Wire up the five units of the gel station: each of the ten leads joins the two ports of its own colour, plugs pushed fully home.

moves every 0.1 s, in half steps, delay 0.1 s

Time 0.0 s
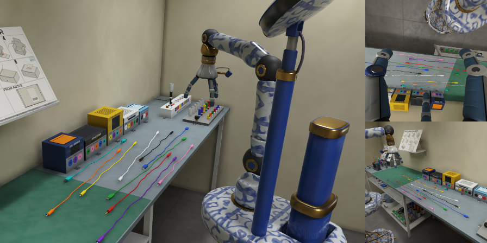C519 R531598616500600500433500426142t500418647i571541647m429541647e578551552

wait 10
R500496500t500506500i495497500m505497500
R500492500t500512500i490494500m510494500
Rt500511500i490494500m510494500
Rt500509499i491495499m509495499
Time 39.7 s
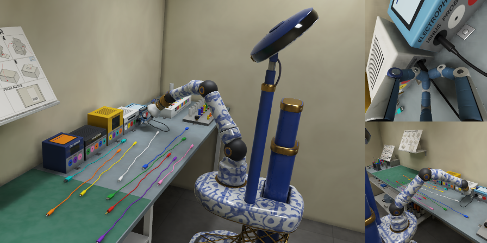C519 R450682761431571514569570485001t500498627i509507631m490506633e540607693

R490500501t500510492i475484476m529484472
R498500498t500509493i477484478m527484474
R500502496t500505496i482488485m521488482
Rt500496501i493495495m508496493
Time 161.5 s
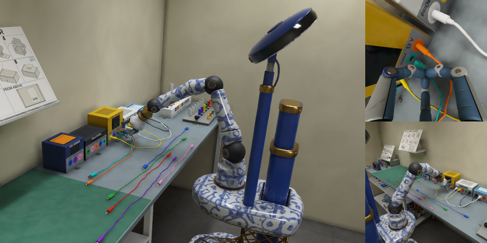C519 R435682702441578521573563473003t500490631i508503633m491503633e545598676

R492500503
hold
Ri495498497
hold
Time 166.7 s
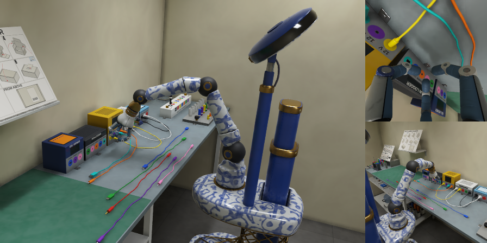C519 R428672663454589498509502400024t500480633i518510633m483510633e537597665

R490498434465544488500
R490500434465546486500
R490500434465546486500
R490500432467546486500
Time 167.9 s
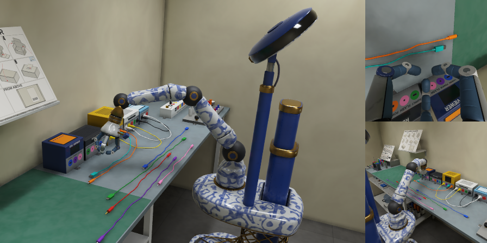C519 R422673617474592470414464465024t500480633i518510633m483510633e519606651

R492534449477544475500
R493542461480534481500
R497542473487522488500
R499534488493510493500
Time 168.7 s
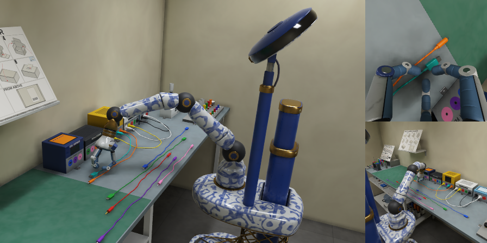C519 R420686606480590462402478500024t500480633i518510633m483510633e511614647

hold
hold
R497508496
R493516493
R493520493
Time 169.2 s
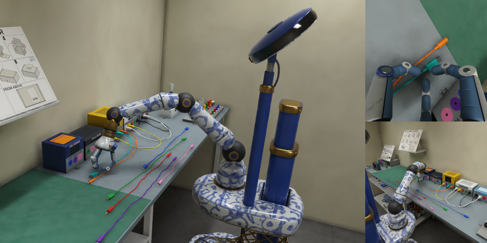C519 R420687605480590462402478500024t500480633i518510633m483510633e510614646

R495520495
R496514498
R498510498
R500506500
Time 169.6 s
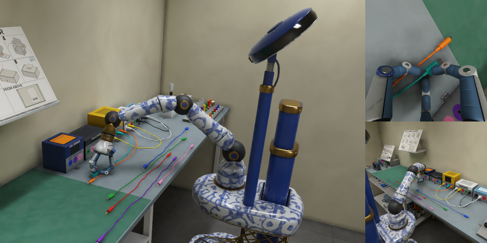C519 R418691604480590462402478500024t500480633i518510633m483510633e509616646

Ri499500500
hold
Rt500504501i495497500m505498500
hold
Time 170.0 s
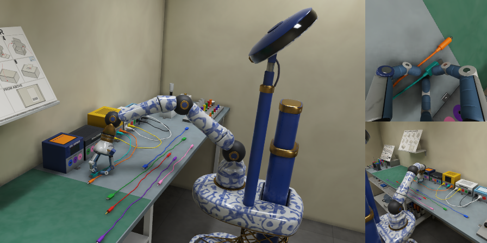C519 R418691604480590462402478500024t500481632i518511633m483510633e508616646

Rt500504501m505498500
Rt500504500i494497499m505497500
Rt500504500i494497499m504497500
Rt500504500i495497499m503498500
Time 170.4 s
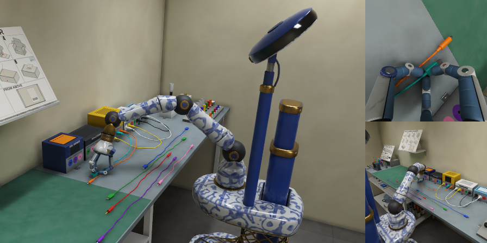C519 R418691604479590461403478500015t500486633i516509633m488507633e509616646

Rt500503500i495497500m501499500
Rm500500499
Ri496498500
Ri498499500m501499499
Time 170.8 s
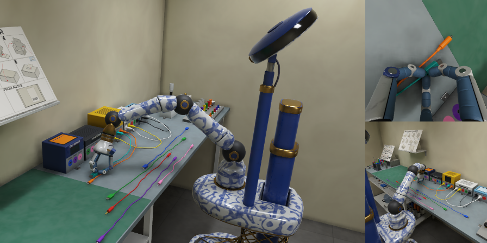C519 R418691604479590461403478500008t500489633i513507632m490506633e509616646

R500508500t500502498i498499499m504497497
Rt500503498i498499499m505497497
R500504500
R500498500
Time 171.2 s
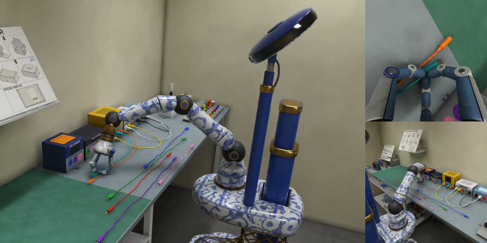C519 R418691604479590462403478500006t500490633i510506630m491506633e509616646

R500490500
R500484500
R500480500498500500500i500500501m503498498
R500478500
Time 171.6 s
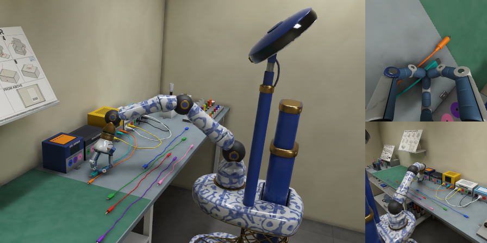C519 R418689604480590462402478500005t500490633i510506630m491506633e509616646

R502478502
R502478500
R500482500
hold
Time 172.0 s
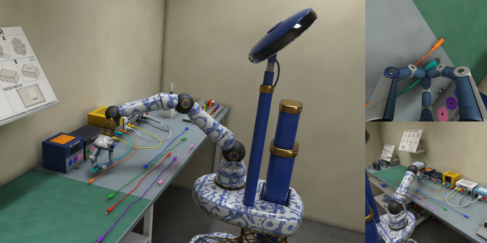C519 R418684604480590461402478500005t500490633i510506631m491506633e510615646

hold
R500500500
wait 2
R502482502502512498500
R503466508504524498500
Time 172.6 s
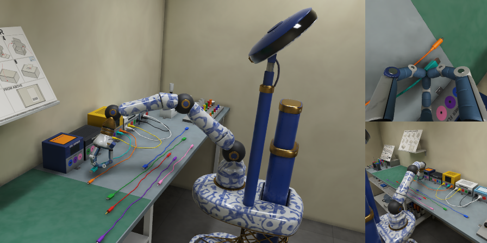C519 R418683604479590461402478501005t500490633i510506631m491506633e510615646

R509460529506534499500
R512462554508544497500
R516470568508548499500
R515484574506548501500i499500500m504497497
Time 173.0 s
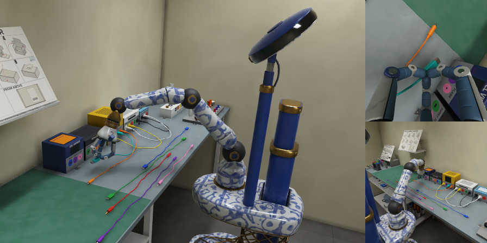C519 R420676611472592471405479524005t500490633i510506631m491506633e517608643

R515494578504548502500i499499500
R517498579503548504500t500503498
R517498579503550506500
R517500579501548508500
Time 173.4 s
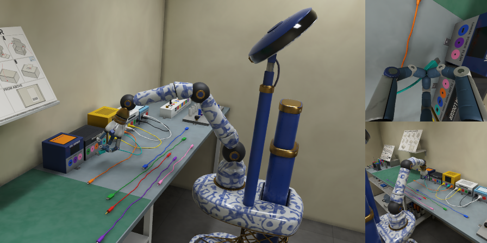C519 R423673631461591488424475560005t500490633i510506631m491506633e526600644

R517502579501548510500
R517500579501548512500
R515502576498546514500
R517504579496546516500
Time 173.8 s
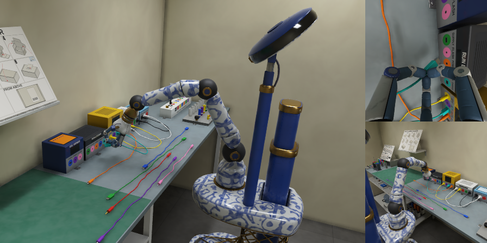C519 R427673649452587504453470583005t500490633i510506631m491506633e534595643

R515510578496546518500
R511518574496542518500
R497528556496530514500
R485534539497518508500
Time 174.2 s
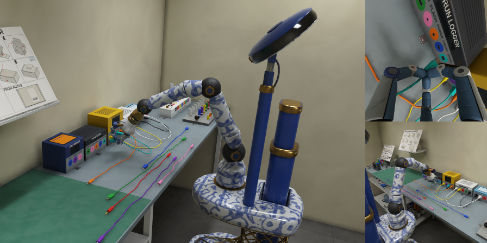C519 R429676666444581518487470594005t500490633i510506631m491506633e538593642

R481528520
R485518508t500502499i499500500m503497498
R492508503
R496504502
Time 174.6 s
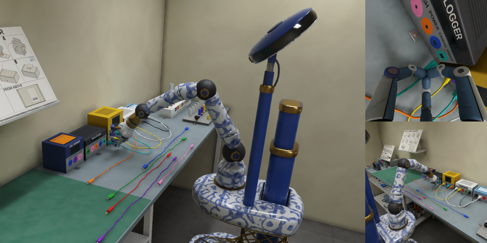C519 R426682670444580520492471595005t500490633i510506631m491506633e533595642

hold
hold
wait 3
R496498502500500502500
R494496501
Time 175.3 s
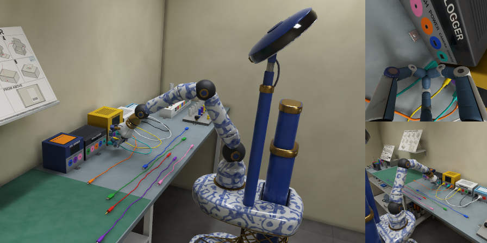C519 R425682670443580520492470595005t500490633i510506631m491505633e532596642

R494496501500498500500
R494496501
R494498501
R492498501
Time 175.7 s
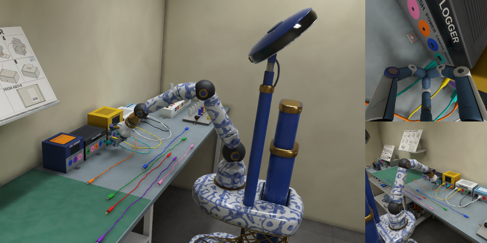C519 R424681670443580520492470595005t500490633i510506631m491505633e532596643

R492498503
R492500503
hold
hold
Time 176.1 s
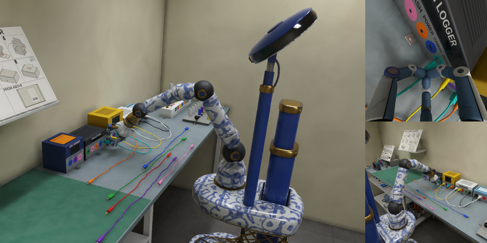C519 R422681671443580520491471595005t500490633i509506631m491505633e530597643

hold
Rt500503498i499499500m504497497
Rt500504498m505497497
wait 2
R494498503i498499499
R489498505
R485500506
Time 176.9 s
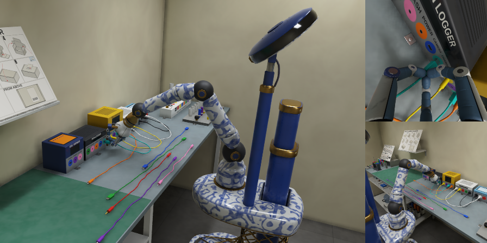C519 R422681671443580520491471595004t500490633i509505631m491505633e530597643

R485502506
R489500505500500502500
hold
hold
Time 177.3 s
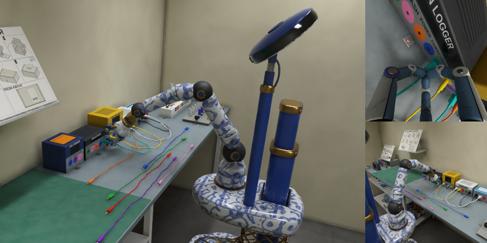C519 R421681671443580519491471595004t500490633i508505630m491505633e529598643

R485500506t500508495i495497497m509495493
R481500508t500512492i490494492m515492488
R477502509t500515489i487493489m519490484
R475500511i490494492
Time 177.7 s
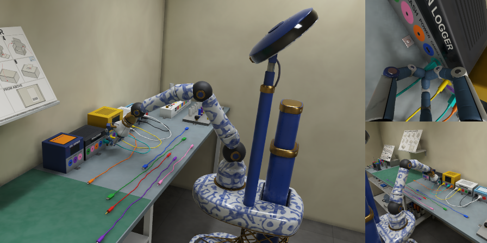C519 R420681671443580519491471595001t500490633i505503628m491504632e529598644

R479498510
hold
hold
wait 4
R491498505
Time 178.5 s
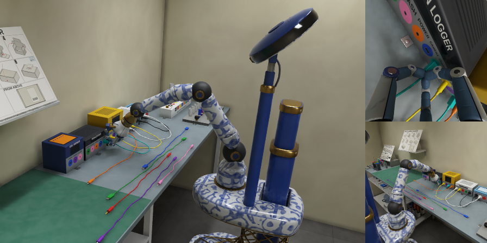C519 R419681672443580519491471595001t500490632i504502628m491504632e528599644

R500498502i491495492m518490485
R502498500t500510493i495497495m514493489
Rt500502497i502501500m504498496
Rt500496500i507504504m497502500
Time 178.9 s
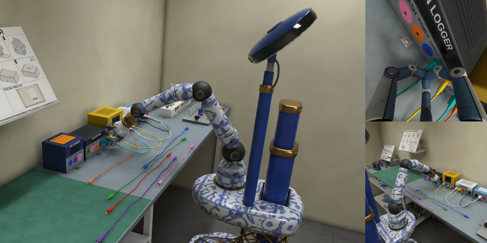C519 R420681672442579519491471595001t500490633i505503629m491505633e529598644

Rt500495500i507504504m496503500
Rm496503500
Ri504502501m498501500
hold
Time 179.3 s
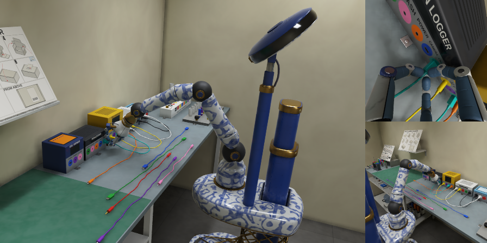C519 R420681672442579519492471595012t500485633i512507632m488507632e529598644

Ri502501500m499500500
R504500498
R506500499t500498500i502501500m498501500
R508498497
R508496497t500497500i502501500m498502500
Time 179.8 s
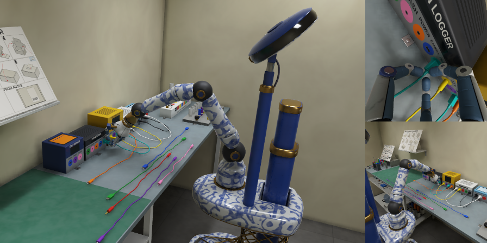C519 R420681671442579519492471595015t500485632i514508632m487508632e529598643

R508482497t500496500i503502500m497502500
R507466491500496498500t500497500
R504460468503484490500
R501466442506470485500
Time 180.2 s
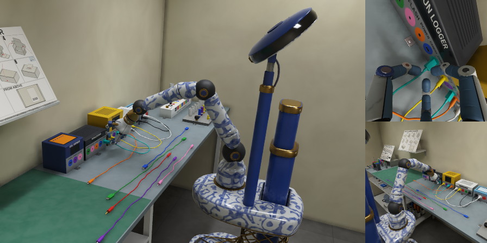C519 R422676669443580518488470595023t500480633i517510632m484510632e532596643

R498476417506458481500
R495486405507450479500
R492494398506444481500
R492498396504442482500
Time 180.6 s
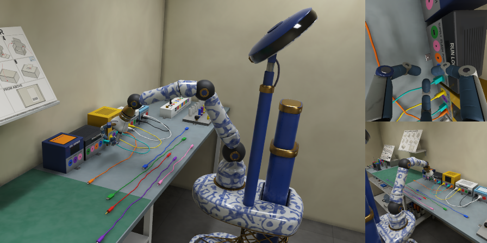C519 R422672653450587507459469586023t500480633i517510632m483510632e532596643

R494500395502442484500
R494500395500442486500
R494500397497442490500
R492500398495442493500
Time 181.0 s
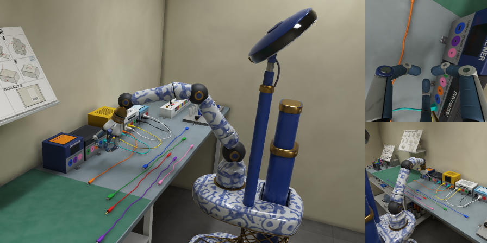C519 R421672629462592490422475558023t500480633i517510632m483510632e525601643

R492502396495440495500
R494506399492440499500
R493520405490442501500
R494534415488446503500
